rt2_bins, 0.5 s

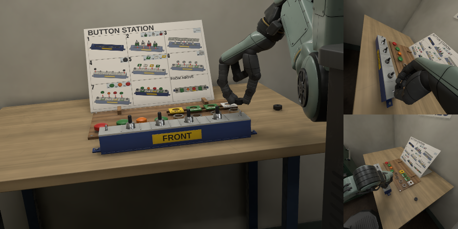R 477 4 92, 0 0 -100, 70 71 0, 17, tips 20 38 149, 31 73 150, 8 75 150, -13 51 67. Base. Camera -371 326 331, 94 -16 -29, -19 -98 -7

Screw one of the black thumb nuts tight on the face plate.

0 128 128 120 128 128 128 250 128 128 128 128 128 128 128 128 128 128 128 128 128 128 128
